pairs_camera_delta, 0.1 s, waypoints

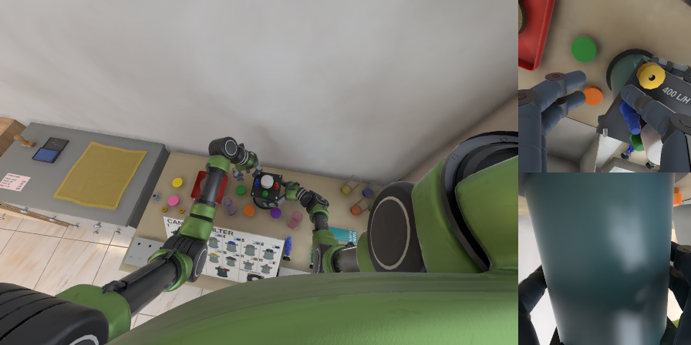R 34 85 979, -97 2 23, -9 89 -45, 99, tips 0 -56 145, 12 60 146, -12 60 147. L -47 12 907, 0 46 89, 98 -16 8, 35, tips 0 26 145, 12 -27 147, -12 -27 146. Base. Head -14 63. Camera 985, 0 -46 -89

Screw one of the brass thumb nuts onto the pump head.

R: position x=+1 y=+6 z=+8 rotation rx=+0.1 ry=+1.0 rz=+0.1 grip=-14 thumb thumb_x=+0 thumb_y=+42 thumb_z=-5 index index_x=+0 index_y=-38 index_z=-1 middle middle_x=+0 middle_y=-38 middle_z=-2 | L: position x=+35 y=-22 z=+0 rotation rx=+0.0 ry=-3.8 rz=-7.3 grip=+3 thumb thumb_x=+0 thumb_y=+2 thumb_z=+0 index index_x=+0 index_y=+0 index_z=+0 middle middle_x=+0 middle_y=+1 middle_z=+0 | base forward=+0 left=+0 turn_left=+0.0 | head pan=+0.1 tilt=+0.0
